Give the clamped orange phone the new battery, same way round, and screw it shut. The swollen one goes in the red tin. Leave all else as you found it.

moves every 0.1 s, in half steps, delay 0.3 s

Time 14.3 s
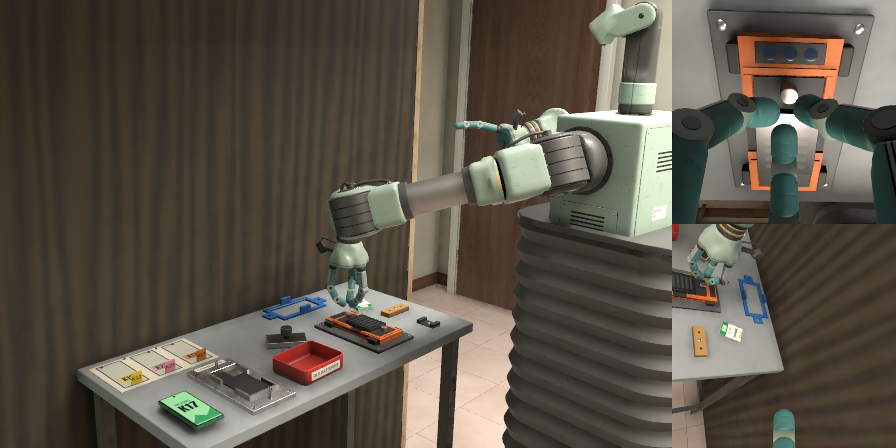C514 R586566679408532479473487596142t500418647i571541647m429541647e691594699 L508647634500600500523500597009t500515645i510494644m490494644e511576565

L503518504500526500500
L503514504
L504510499t500495500i496502500m504502500
L504506499
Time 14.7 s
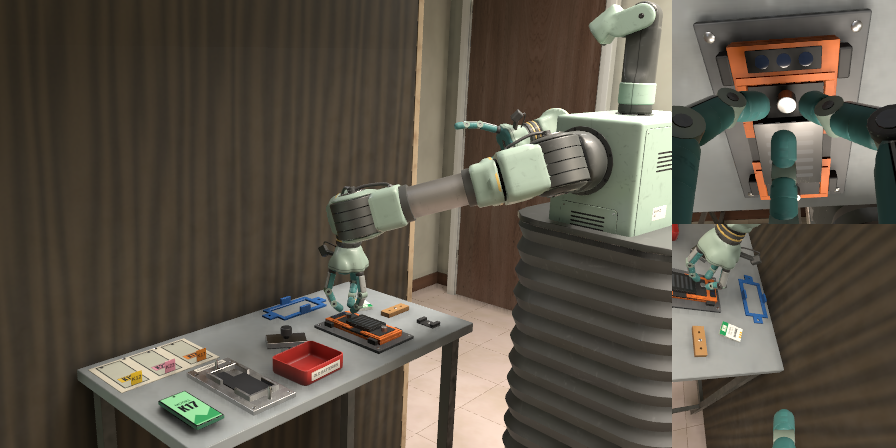C514 R586566679408532479473487596142t500418647i571541647m429541647e691594699 L509650635501600500534500594022t500520646i517490646m484490646e512577566

L502504498t500495500i496503500m504503500
Lt500495500i496503500m504503500
L502498498500476500500t500495500i496503500m504503500
L502496500500436500500t500495500i495502500m505502500
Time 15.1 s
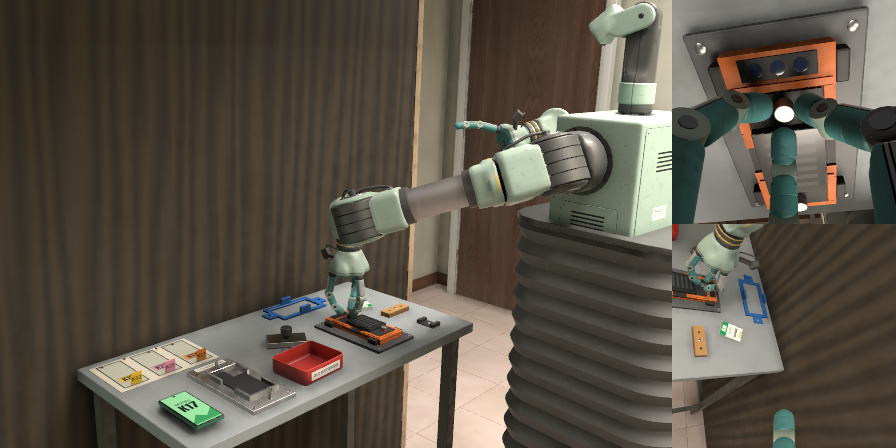C514 R586566679408532479473487596142t500418647i571541647m429541647e691594699 L509652636500600500539500592016t500516647i514492647m486492647e512579566

L502496498500396500500t500501500i495502500m500500499
L502498498500372500500t500494497i492504495m508505495
L502498498500362500500m508506495e498482510
L502498500500358500500t500494497i493504495m508505496
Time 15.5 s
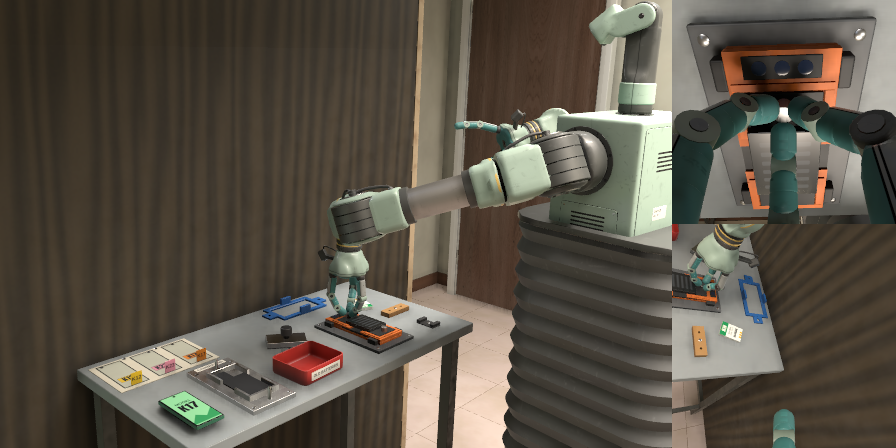C514 R586566679408532479473487595142t500418647i571541647m429541647e691594699 L509652636500600500522500598008t500511647i511494647m489493648e512579566

L502500500500358500500t500496498
L502500500500358500500t500496498i493503496m507505496
L502500500500358498500t500495498i492504496m508506496
L500500500500358498500t500495498i491505495m509506495
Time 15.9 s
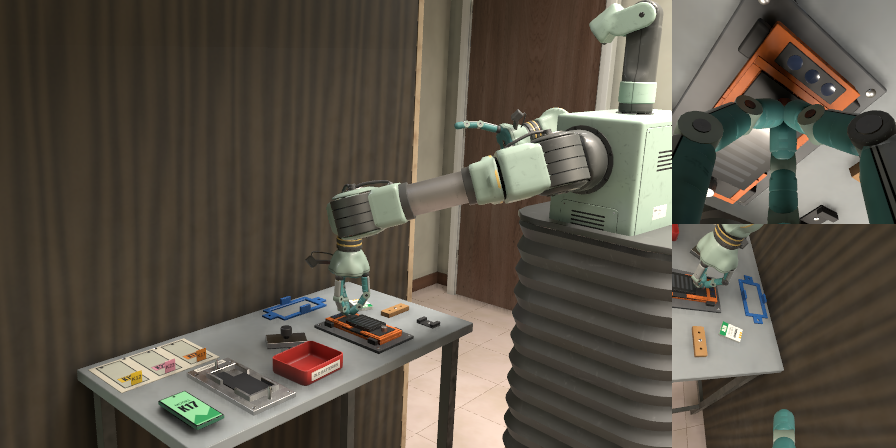C514 R586566679408532479473487595142t500418647i571541647m429541647e691594699 L509652635500600500442500581001t500508645i508496645m492495645e512576567

L500500500500356498500t500494497i490505494m510506494
L500500500498356500500t500494497i489506494m511507494
L500500500498358500500t500493496i488506492m512507492
L500500500498358500500t500492496i487507492m513508492
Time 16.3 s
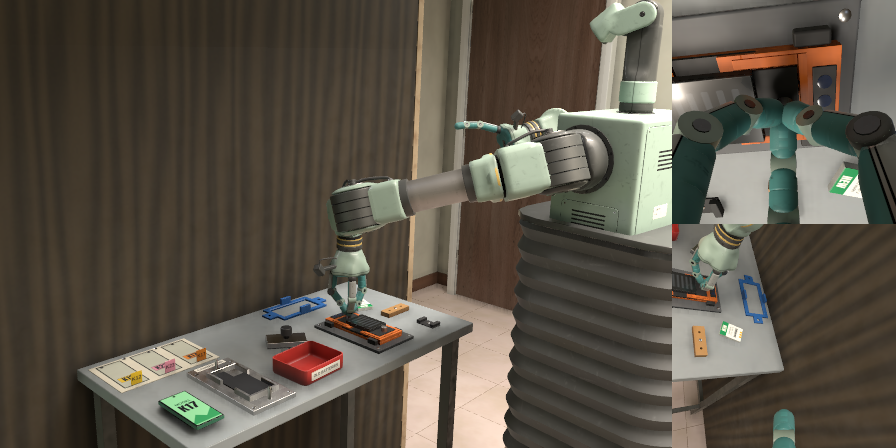C514 R586566679408532479473487595142t500418647i571541647m429541647e691594699 L509652635501600500401501517000t500507645i508496645m493495645e511574567

L500500498500358500500t500491495i485507491m514508491
L500500498500358500500t500490494i484508490m515509490
L500500498500358500500i483508489m516509489
L500500498498358500500t500489493i483509488m517510488
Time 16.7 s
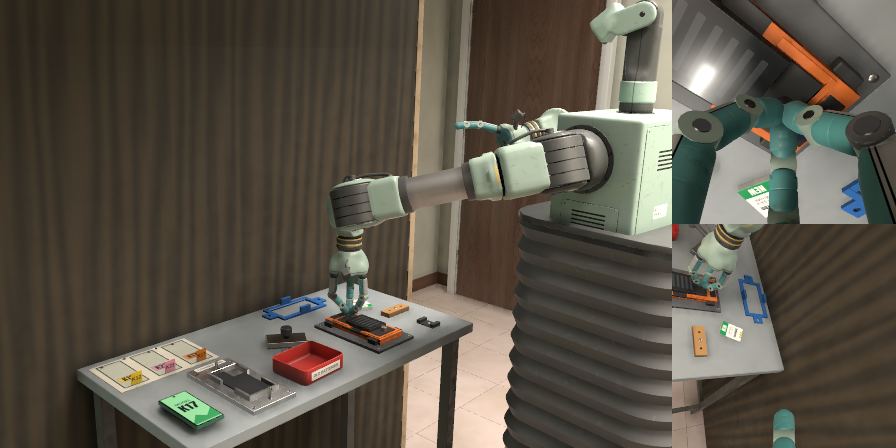C514 R586566679408532479473487596142t500418647i571541647m429541647e691594699 L509652636500600500413500451000t500507645i508496645m493496645e511573568

L500500498498356500500t500488493i482510488
L500500498498356500500t500487492i481510486m519511486
L500500498500356500500t500486492i480510486e498484514
L502500498500358500500t500485491i479511485m520512485
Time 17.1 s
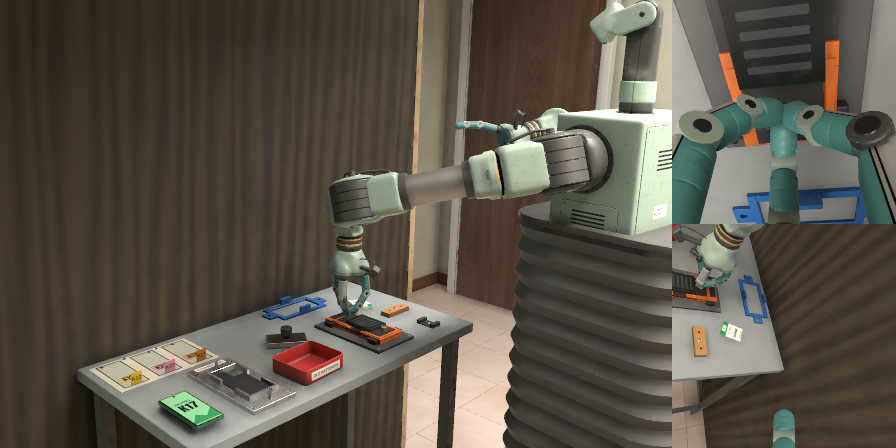C514 R586566679408532479473487596142t500418647i571541647m429541647e691594699 L509652636500600500473500404000t500507645i508497645m493496645e511571568

L502500498500358500500i478511484m521512484
L502500498500358500500t500484490i477512483m522513483
L502502498500358500500t500483489i477512482m523513482
L502502498500358500500t500482489i476513481m524513481
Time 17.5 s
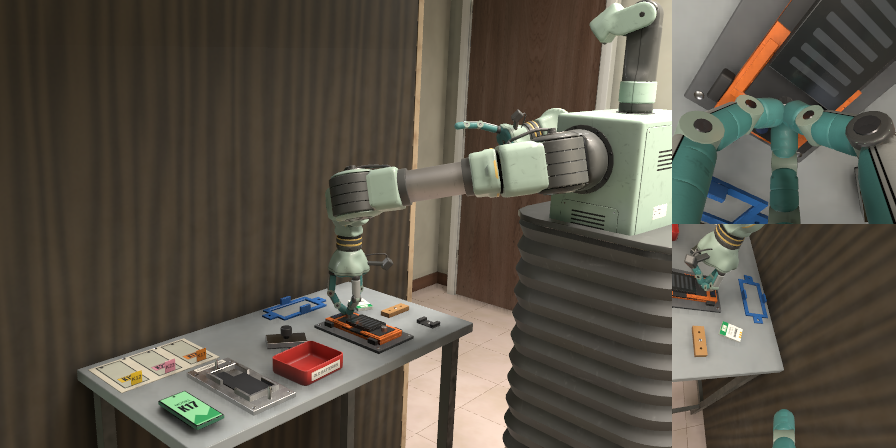C514 R586566679408532479473487595142t500418647i571541647m429541647e691594699 L509652636500600500557500418000t500507645i508497645m493496645e510568570

L502502498500358500500t500481488i475513480m525514480
L502502498498358500500t500481487i474514479m526514479
L502502500498358500500t500480487i473514478m527515478
L502502500500358500500t500479486i473515477m527515477
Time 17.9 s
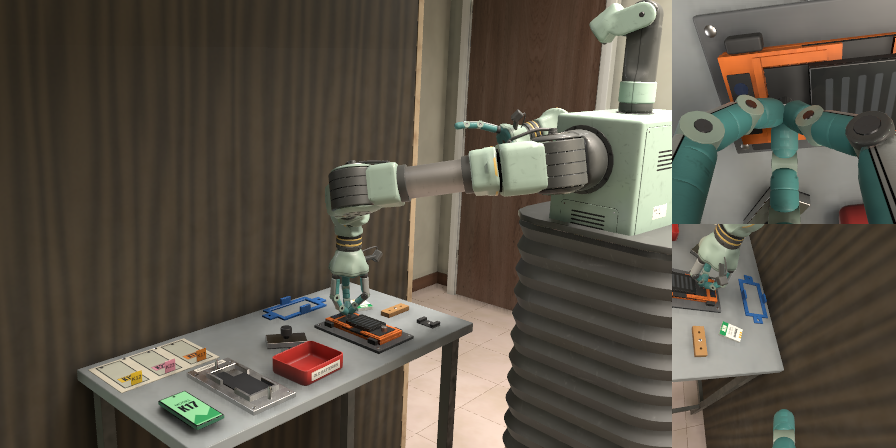C514 R586566679408532479473487595142t500418647i571541647m429541647e691594699 L509652635500600500596500473000t500507645i508497645m493496645e510566570

L502500500500380500500t500482488i475513480m525514480
L502498500500422500500t500493495i487506491m513507491
L502496500500462500500t500507500i503498499m497498499
L502494500t500511502i509494501m491495501
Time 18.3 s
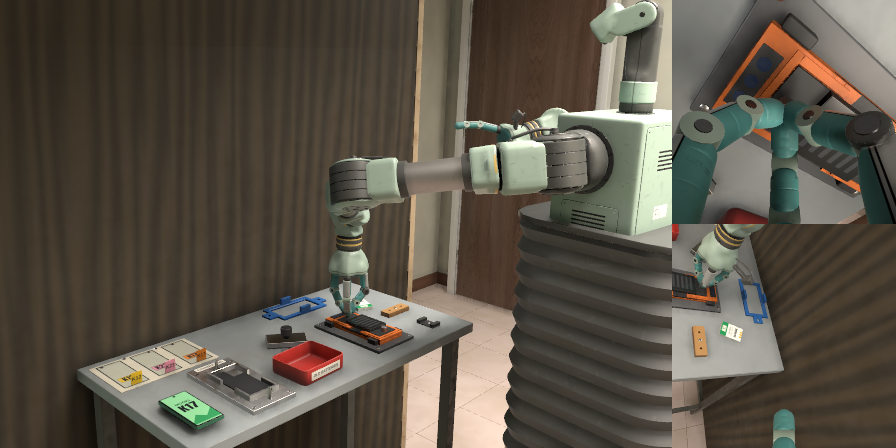C514 R586566679408532479473487595142t500418647i571541647m429541647e691594699 L509652635500600500584500555000t500507645i507497645m493496645e510563571

L502492500500522500500t500511502i510493502m490493502
L502492498500568500500i507495502m492495502
L504494497500612500500m497498501
L504496497502638500500
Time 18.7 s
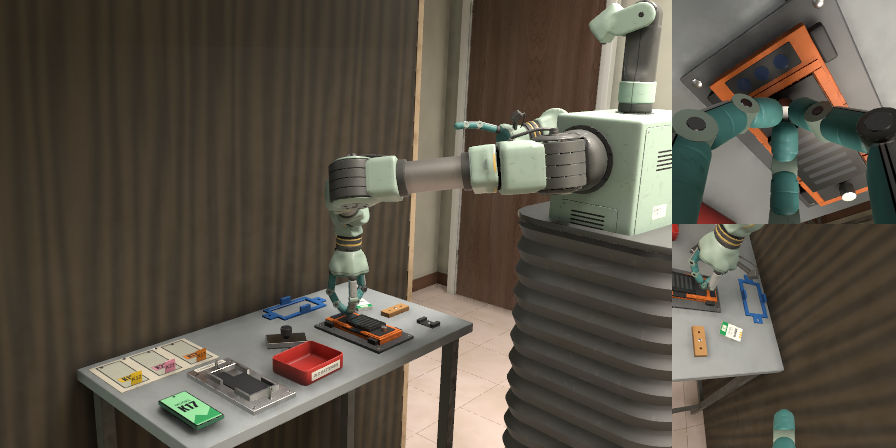C514 R585566679408533479473487596142t500418647i571541647m429541647e691594699 L509652636500600500574500568011t500514646i511494645m489494645e509563571

L502498500502648500500
L502498498502650500500e502514502
L502498498500652500500
L502496498500652500500
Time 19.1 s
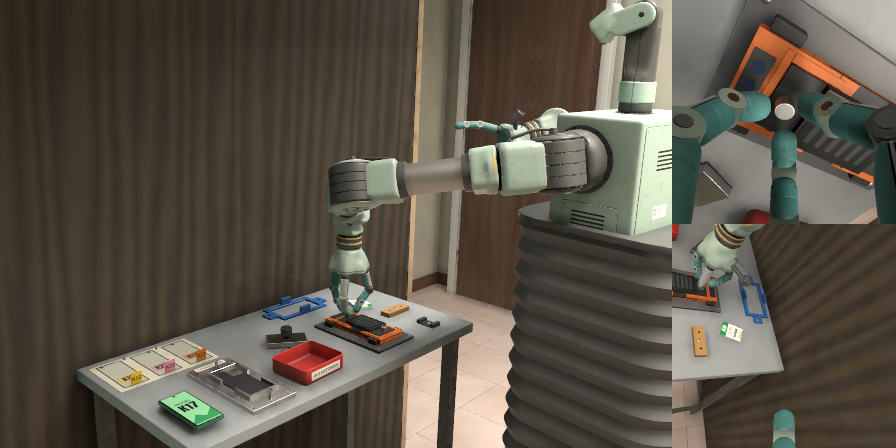C514 R586566679408532479473487596142t500418647i571541647m429541647e691594699 L509651636500600500599500517021t500519646i516491646m483491647e510564571

L502496498500652500500
L502498498502652500500
L502498498502652500500
L502498498502652500500
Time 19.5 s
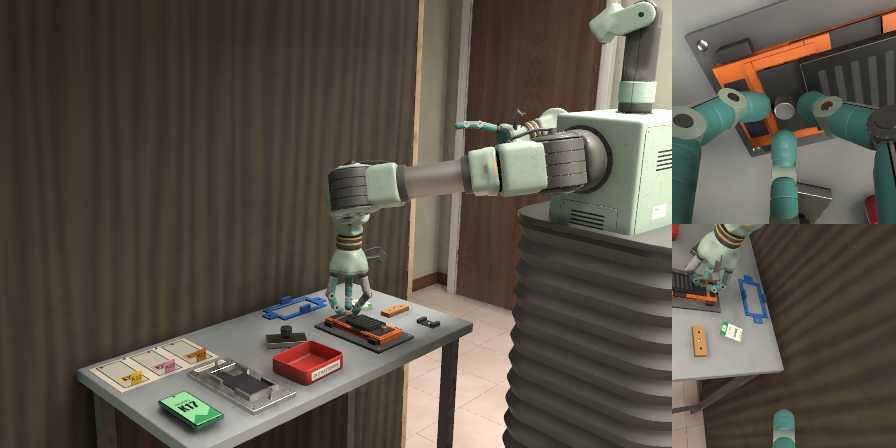C514 R586566679408532479473487596142t500418647i571541647m429541647e691594699 L509651635500600499579499438021t500519646i516491646m483491647e510566570

L502496500500652502500
L502496500500652502500
L502498500500652500500
L502498500500652500500
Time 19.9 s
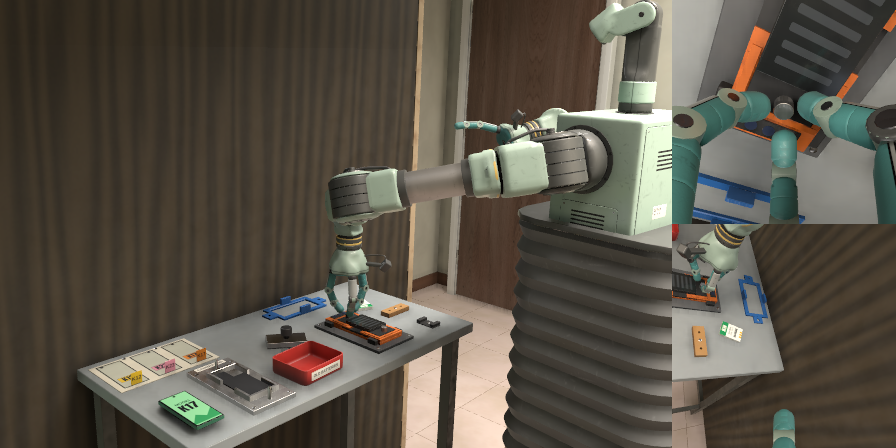C514 R586566679408532479473487595142t500418647i571541647m429541647e691594699 L509651635501600500497500400021t500519646i516491646m483491647e510570568

L502498500502652500500
L502498498502652500500
L502496498502652500500e503508504
L502496498500652500500
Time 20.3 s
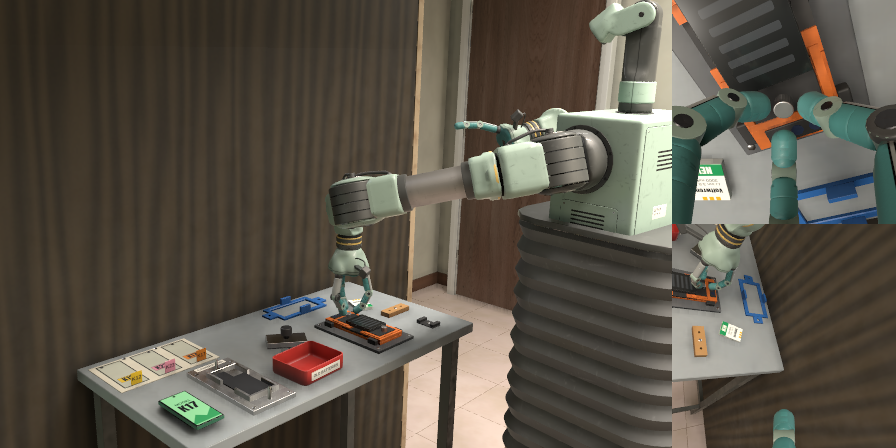C514 R586566679408532479473487596142t500418647i571541647m429541647e691594699 L509651636500600499431500427021t500519646i516491646m483491647e511572568

L502496498500652502500
L502496500502652502500
L502498498502652500500
L502498498502652500500
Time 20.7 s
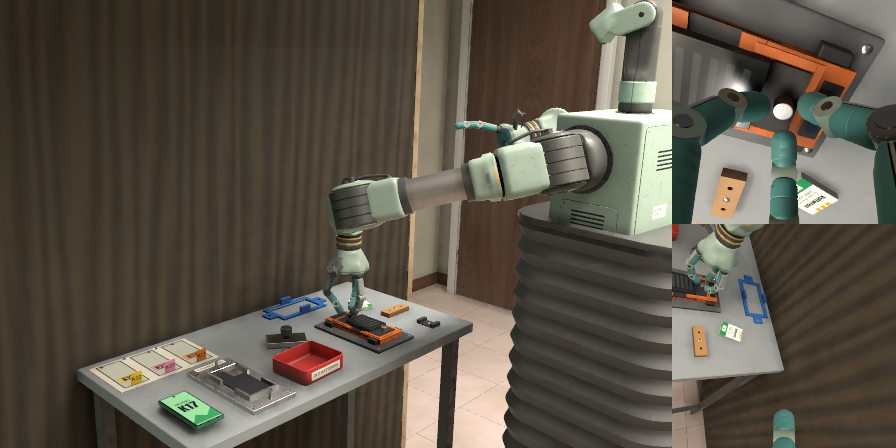C514 R586566679408532479473487595142t500418647i571541647m429541647e691594699 L509651635501600499401501513021t500519646i516491646m483491647e511574568

L502500498500654500500
L502500500500654500500
L502500500500652500500
L502500498502652500500
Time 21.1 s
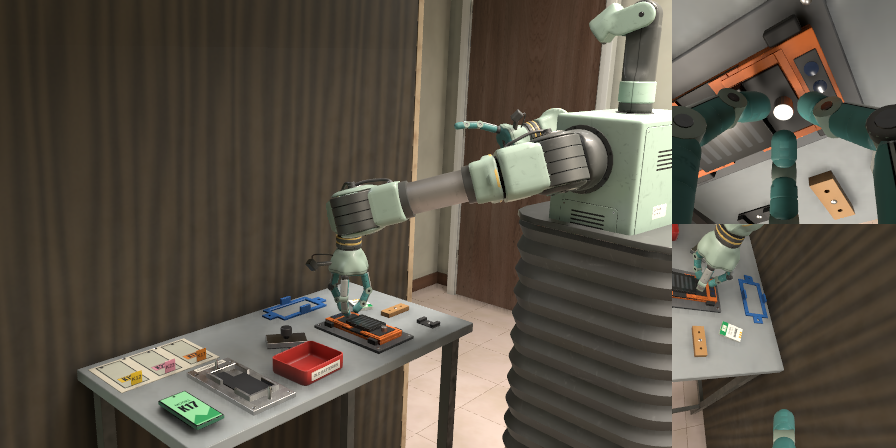C514 R586566679408532479473487595142t500418647i571541647m429541647e691594699 L509651635501600500435501576021t500519646i516491646m483491647e511576567

L502498498502626500500
L502500498502584500500
L502498498
hold
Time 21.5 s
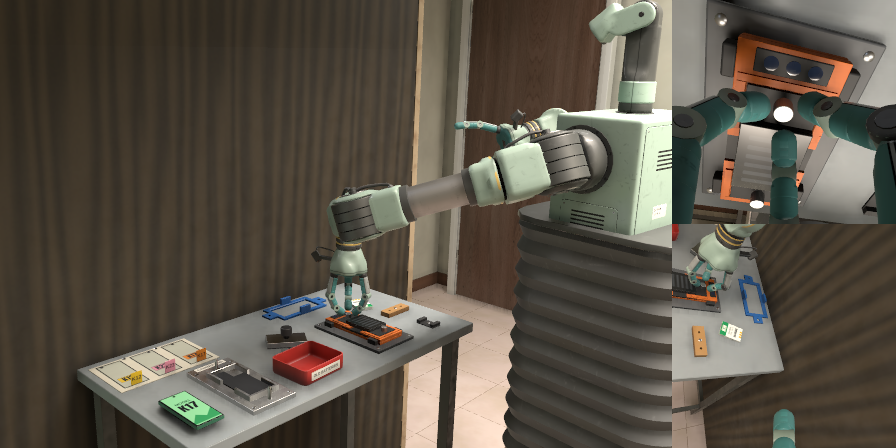C514 R586566679408532479473487596142t500418647i571541647m429541647e691594699 L509652636501600499512501599021t500519646i516491646m483491647e512578567

hold
hold
L502498500t500497500i497502500m504502500
L502500500t500496500
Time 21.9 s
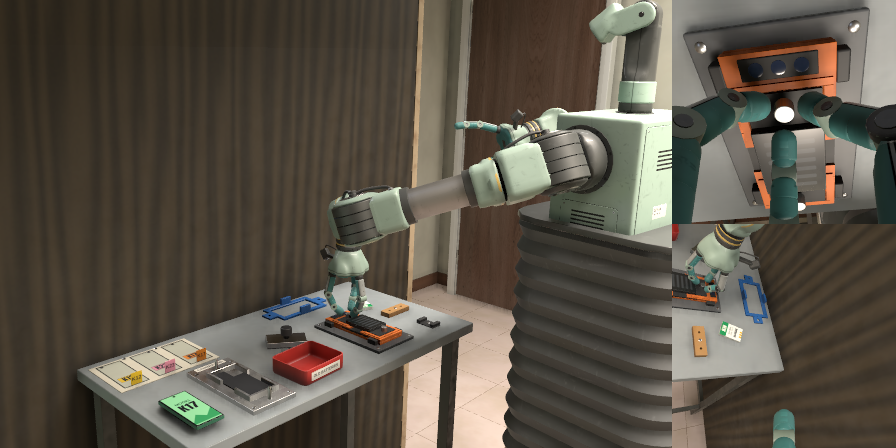C514 R586566679408532479473487595142t500418647i571541647m429541647e691594699 L509652635501600500538500592021t500519646i516491646m483491647e513579566

Lt500496500i496502500m505503500
L502500498500492502500t500496500i496502500m504503499
L502498498500454500500t500499500i499501500m502501499
L502498498500408500500t500496498i494504497m507504496
L502496500500372500500t500496498
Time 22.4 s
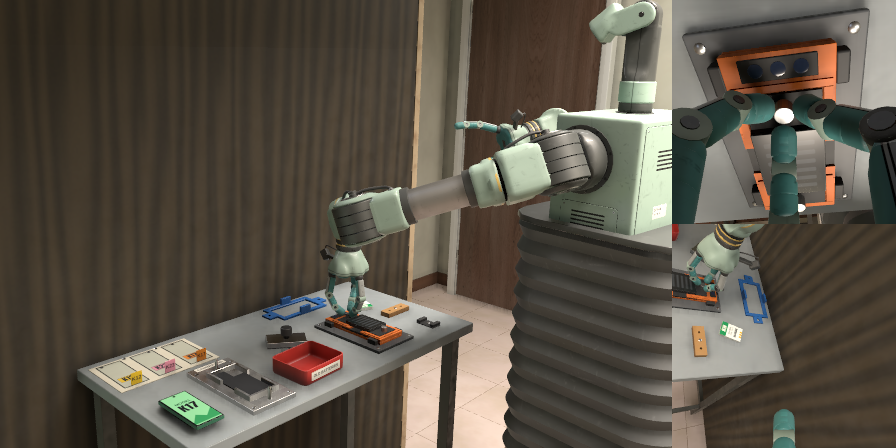C514 R586566679408532479473487596142t500418647i571541647m429541647e691594699 L509652636501600500538500593013t500515646i513492646m487493647e513580566

L502496500500356500500t500496498i494503497m507504497
L502496500500350500500e497484507
L502498500500348500500
L502500500500348500500t500498499i496502497m505504497
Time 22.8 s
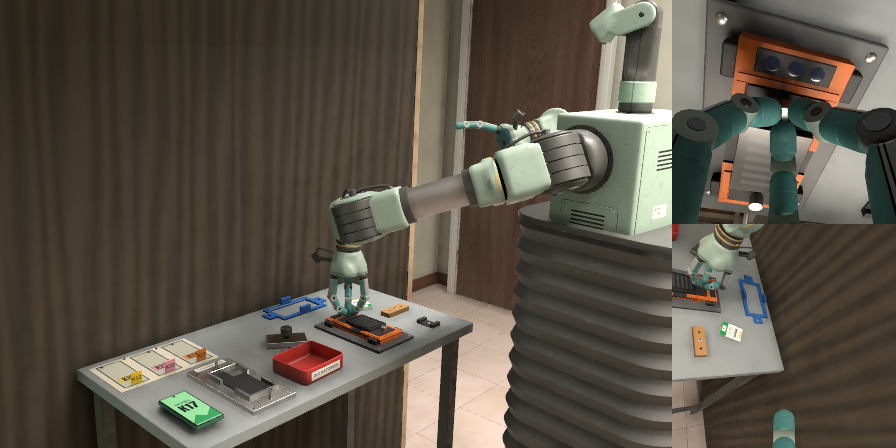C514 R586566679408532479473487595142t500418647i571541647m429541647e691594699 L509652635500600500491500600005t500511645i509495645m491494645e512579566

L502500500500348500500t500497499i494502497m506504497
L502500500502348500500t500497499i493503496m507505496
L500500498502348500500t500497499i492503496m507505496
L500500498500348500500t500496498i491504495m508506495
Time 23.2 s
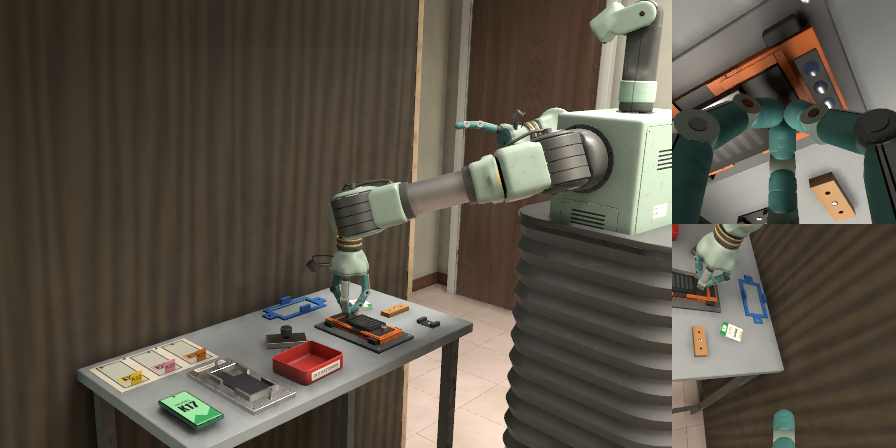C514 R586566679408532479473487595142t500418647i571541647m429541647e691594699 L509652635500600500415500552002t500508644i509496644m493495644e512576567

L500500498500348500500t500499499i493502497m506504496
L500500498500348500500t500504502i499498501m499500500
L500500498500348500500t500499500i494501498m505503497
L500500498500348500500t500494497i488505493m510507493
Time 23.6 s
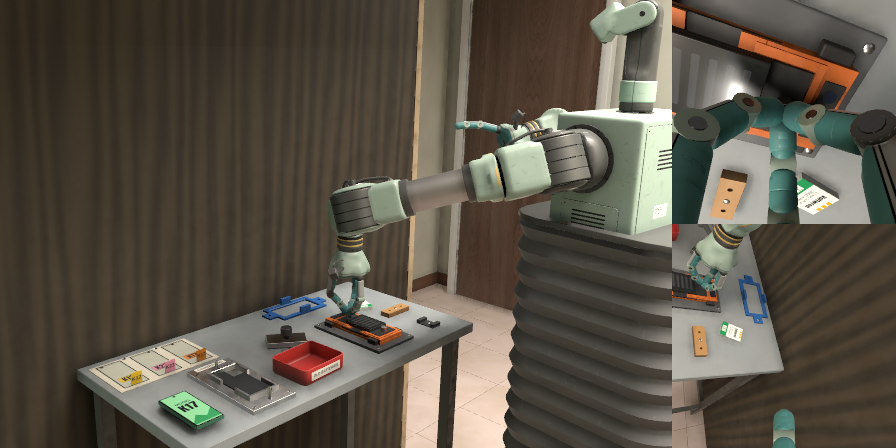C514 R586566679408532479473487596142t500418647i571541647m429541647e691594699 L509652636499600501404500472001t500508644i509497644m493495644e511574567

L502500498500348500500t500492496i487505492m512507492e498484514
L502500498500348500500t500494496
L502500498500348500500
L502500498502348500500
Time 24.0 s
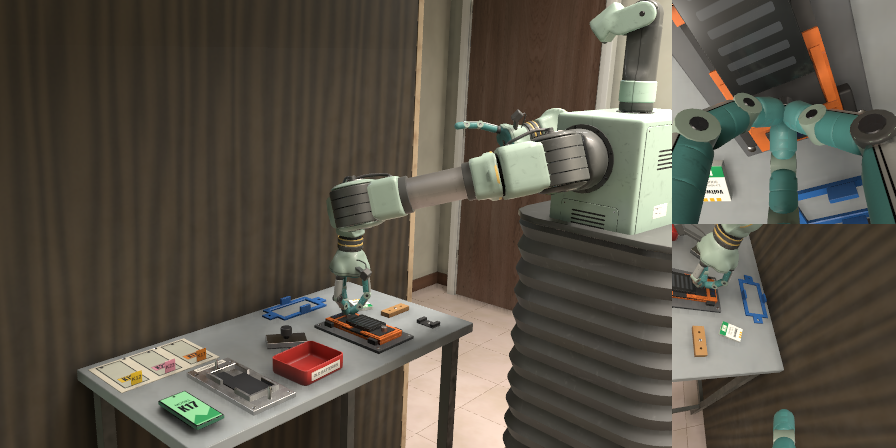C514 R586566679408532479473487596142t500418647i571541647m429541647e691594699 L509652636499600500456500410001t500508644i509497644m493496644e511572568

L502500498502348500500
L502500498502346500500
L502500498500346498500
L504500497500348498500
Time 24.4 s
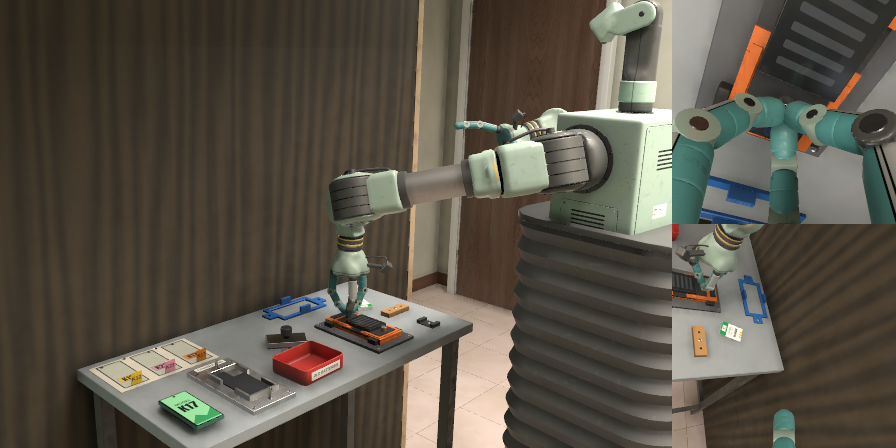C514 R586566679408532479473487596142t500418647i571541647m429541647e691594699 L509652636498600500528500404001t500508644i509497644m493496644e510570569

L504500499500348498500
L504500499500348500500
L504500499502348500500
L504500499502348500500
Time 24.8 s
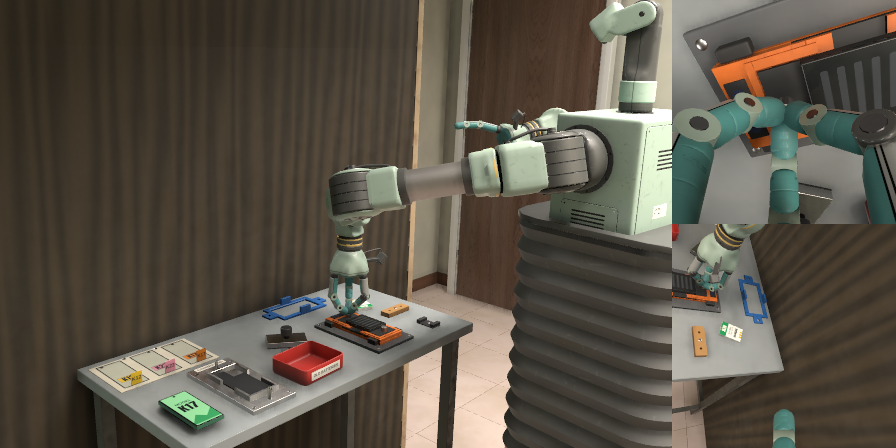C514 R586566679408532479473487595142t500418647i571541647m429541647e691594699 L508652635499600499594500466001t500508643i509497644m493496644e510568570

L504500499502356500500t500494497i488505493
L502498502500394500500t500498499i492502496m507504496
L502496502500438500500t500505501i501497500m498499500
L502494502t500510503i507494502m492495502
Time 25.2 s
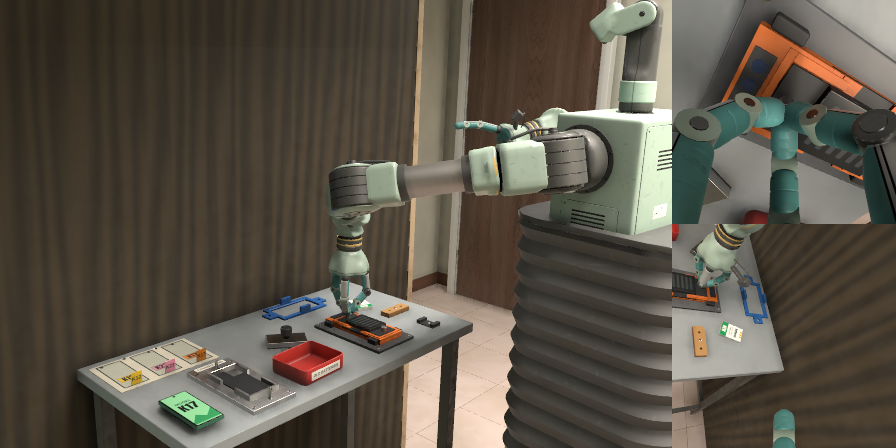C514 R586566679408532479473487595142t500418647i571541647m429541647e691594699 L509652635500600499589501546001t500508644i509497644m493496644e510565570

L502492502502500500500i508493503m491494503
L504492499500546500500m491495502e501498506
L504494497500592500500i503498501m496498501
L504496497500628500500
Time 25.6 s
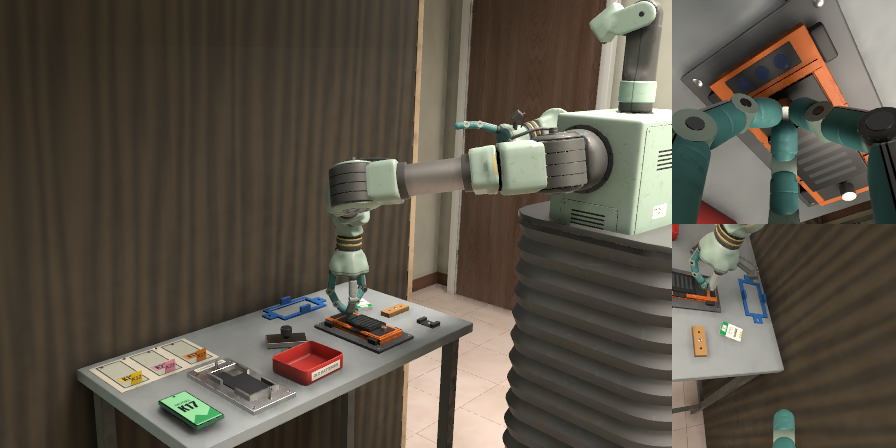C514 R586566679408532479473487596142t500418647i571541647m429541647e691594699 L509652636500600499573501568014t500516646i513493645m488493646e510565571

L504498497500644500500
L502496498500650500500
L500496498500652500500
L502498498500652500500
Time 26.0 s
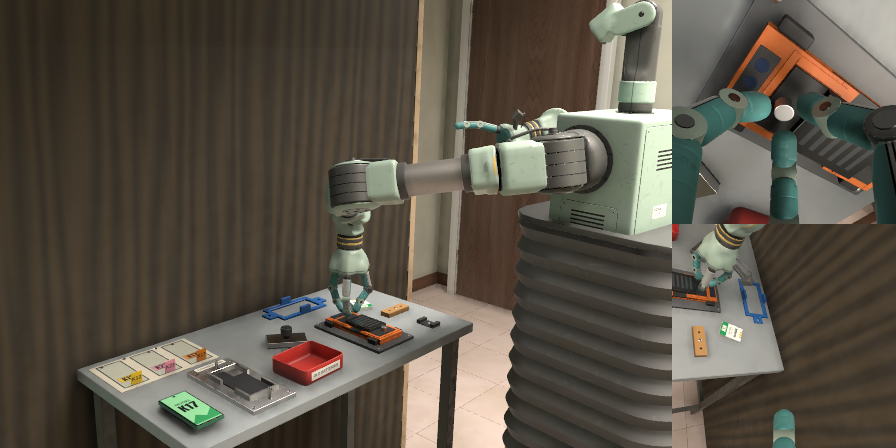C514 R586566679408532479473487596142t500418647i571541647m429541647e691594699 L509651636500600499596500527021t500518647i516491646m484491647e510565571

L502498498500652502500
L502498498500652502500
L502496500500652502500
L502496500498652500500
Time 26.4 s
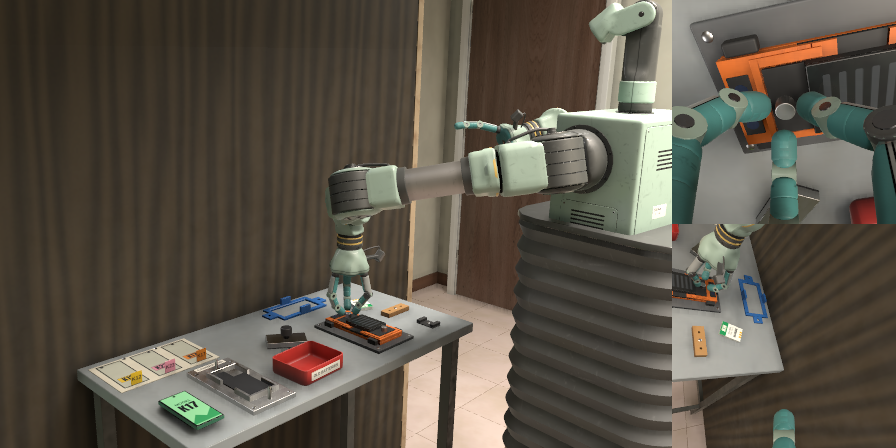C514 R586566679408532479473487596142t500418647i571541647m429541647e691594699 L509651636499600499579500438021t500518647i516491646m484491647e510568569

L502498498498652500500
L502498498500652500500
L502498498500652500500e502508502
L502498498500652502500
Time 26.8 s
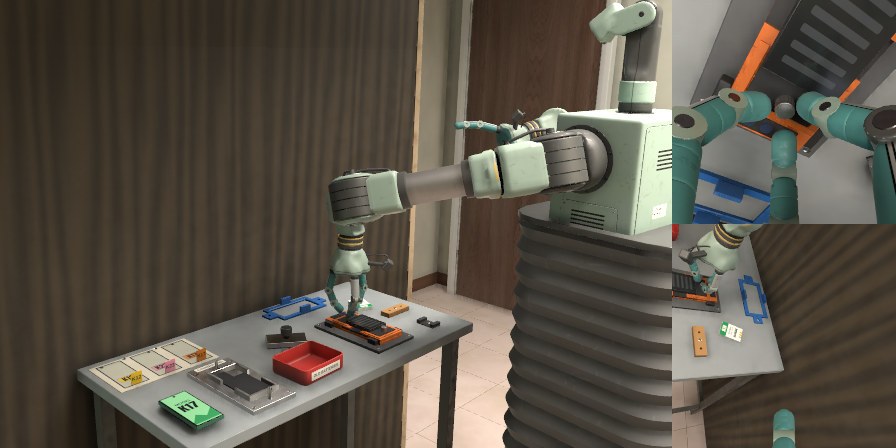C514 R586566679408532479473487595142t500418647i571541647m429541647e691594699 L509651636499600500507500400021t500518647i516491646m484491647e510571568

L502496500500652502500
L502496500500652502500
L502496500500652500500
L502498498500652500500
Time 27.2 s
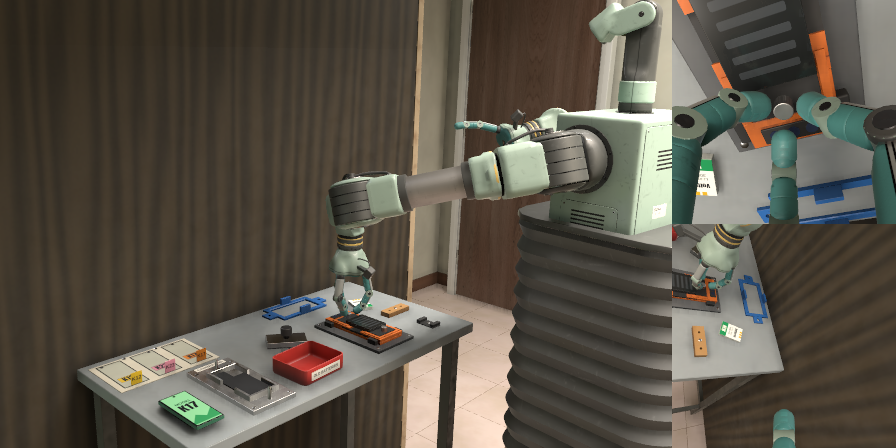C514 R586566679408532479473487595142t500418647i571541647m429541647e691594699 L509651635499600501431500428021t500518647i516491646m484491647e511572567

L502498498500652500500
L502498498500652502500
L502498498500652502500
L502498500500652502500
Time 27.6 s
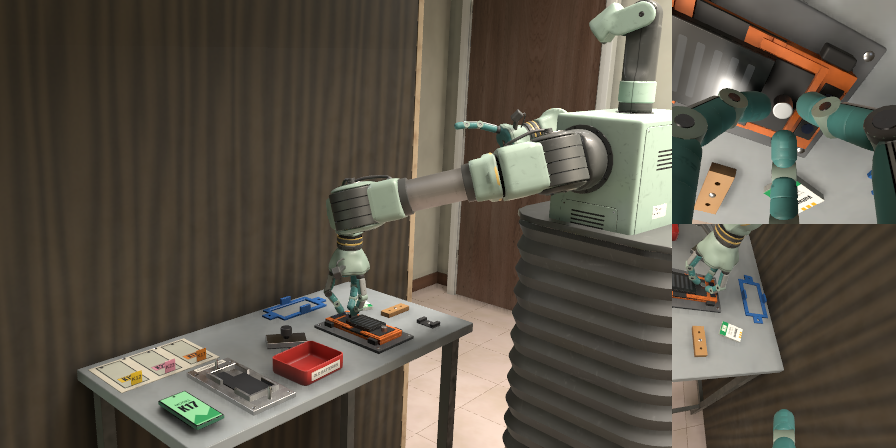C514 R586566679408532479473487596142t500418647i571541647m429541647e691594699 L509651636500600501400500502021t500518647i516491646m484491647e511574567

L502498500500654502500
L502498500500652500500
L502500498500652500500
L502500498500652500500
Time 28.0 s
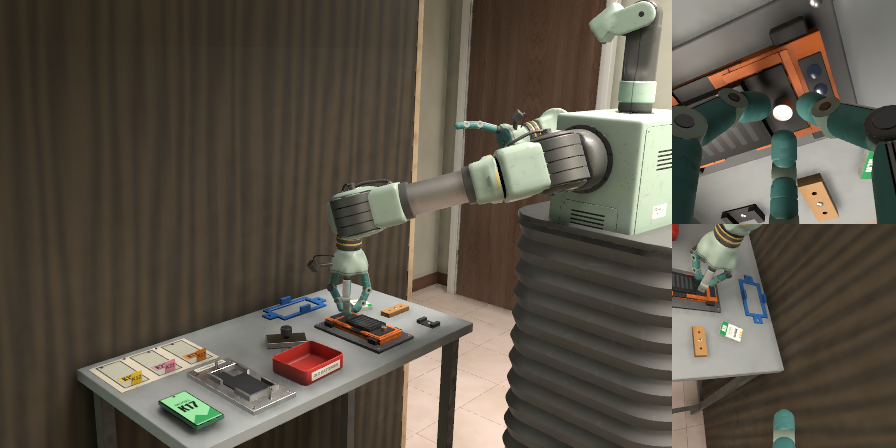C514 R586566679408532479473487595142t500418647i571541647m429541647e691594699 L509651636500600501427500568021t500518647i516491646m484491647e512576566

L502500498500644502500
L502498498500606502500
L502498500500562502500
hold
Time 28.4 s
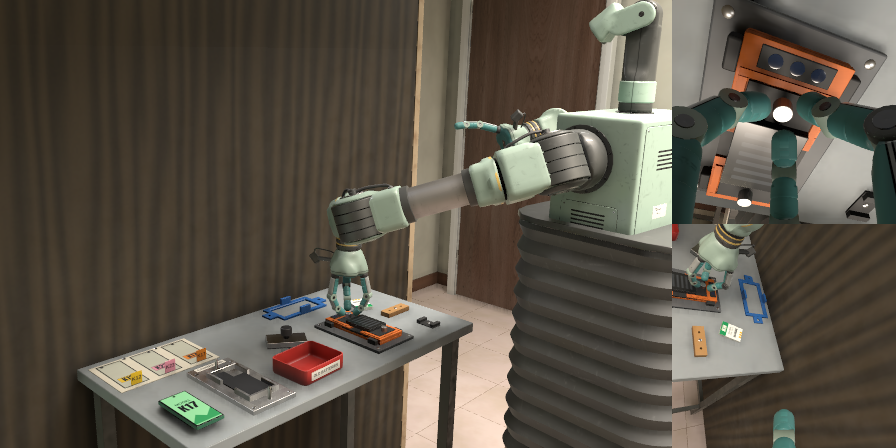C514 R586566679408532479473487596142t500418647i571541647m429541647e691594699 L509652636501600500502500600021t500518647i516491646m484491647e512579566

hold
hold
hold
L502498498t500495500i496502500m504502500
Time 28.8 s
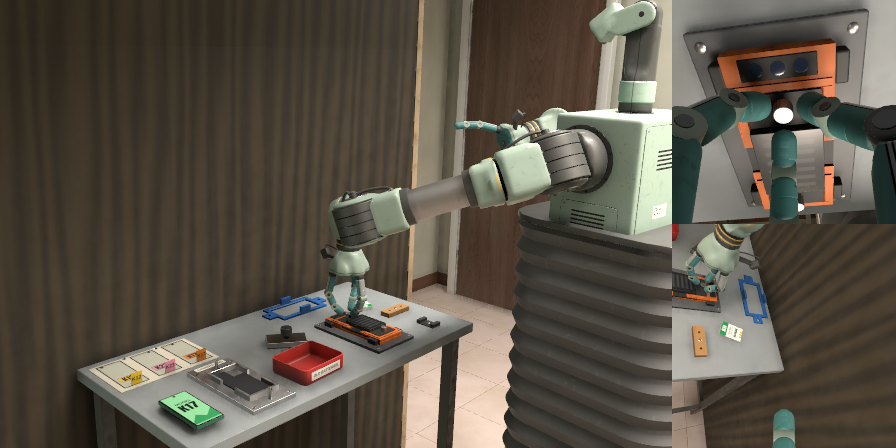C514 R586566679408532479473487595142t500418647i571541647m429541647e691594699 L509652636500600500538500593021t500518647i516491646m484491647e513580566

L501500496
Lt500495500i496502500m504502500
L502498498500492500500t500499500i499501500m501501500
L502498498500454500500t500496498i495503497m506503497
L502498498500408500500t500492496i490506494m511506494
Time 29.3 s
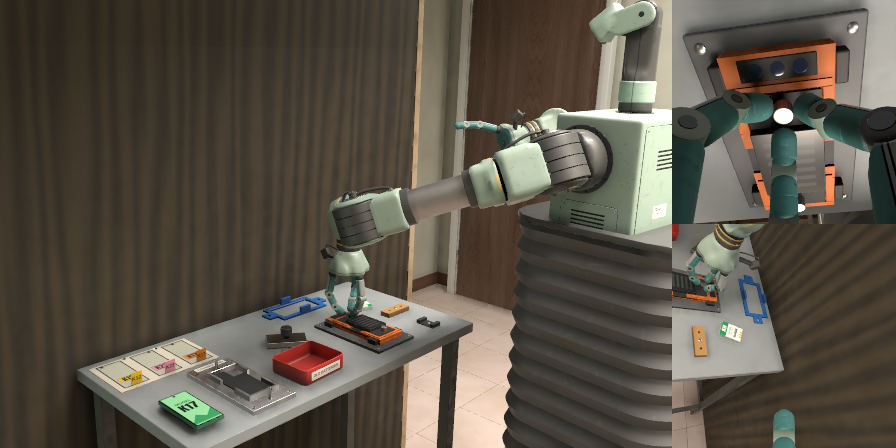C514 R586566679408532479473487596142t500418647i571541647m429541647e691594699 L509652636500600500538500592014t500514647i513492647m486492647e513580566

L502498498500372500500t500489494i487508492m514508492
L502496498500356498500t500495498i495503498m505504497e495484509
L502498500500350498500t500499500i497501499m503502499
L502498500500348498500t500499500i496502498m504503498
